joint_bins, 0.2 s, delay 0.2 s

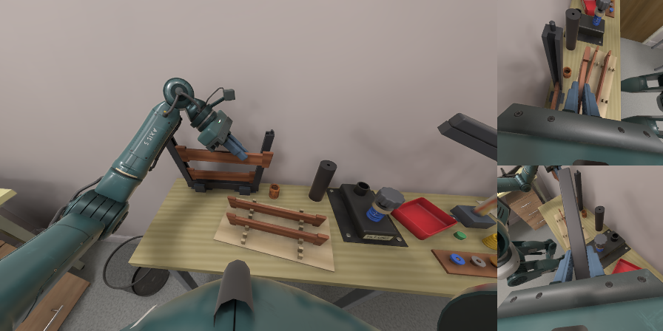R joints -54 62 98 104 -47 106 -48, 238 -468 334, 43 66 -62, 84 -55 0, 25. L joints 60 14 -36 87 -96 98 -41, 484 -10 218, -12 -67 -73, -99 17 1, 9. Torso joints 302. Base. Head -3 41. Camera 114 -5 496, 76 -4 -65, -6 -100 0

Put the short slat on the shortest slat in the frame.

128 128 128 128 128 128 128 3 130 129 129 124 129 129 125 0 128 128 128 128 128 128
